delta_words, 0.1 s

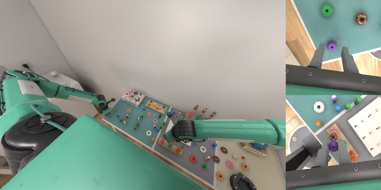R 155 601 207, -14 97 22, 84 0 54, 20. L -308 756 434, 0 100 1, 54 0 -84, 36. Base. Camera 790, 0 75 67, 100 0 0

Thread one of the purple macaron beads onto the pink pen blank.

R left 4 down 2 away 5 tipaway 0 close 6 L right 0 B500500500
